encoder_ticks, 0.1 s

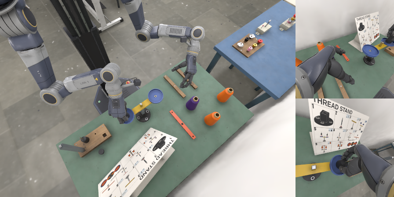R joints 22 30 -72 101 -6 -104 85, 451 -78 206, 0 8 -100, 80 -60 -5, 25, tips 15 26 124, 24 65 125, 7 67 125, -10 43 56, -22 42 51. L joints 53 21 -21 81 58 -93 -28, 455 275 202, -16 -59 -79, -96 26 0, 96, tips 15 11 124, 24 -103 125, 6 -104 125, -10 -40 66, -22 -39 60. Torso joints 691. Base. Camera 699 -112 900, -33 23 -92, 61 79 -1
2298,2384,1232,3192,1977,864,3016,25,15,26,124,24,65,125,7,67,125,-10,43,56,-22,42,51,2647,2287,1808,2968,2711,987,1735,96,15,11,124,24,-103,125,6,-104,125,-10,-40,66,-22,-39,60,691,0,0,2048

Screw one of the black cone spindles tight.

2170,2411,1339,3120,1980,750,3174,28,15,25,124,24,68,125,7,70,125,-10,43,56,-22,42,51,2648,2286,1809,2970,2711,986,1735,96,15,10,124,24,-105,125,6,-105,125,-10,-40,66,-21,-39,60,691,0,0,2048
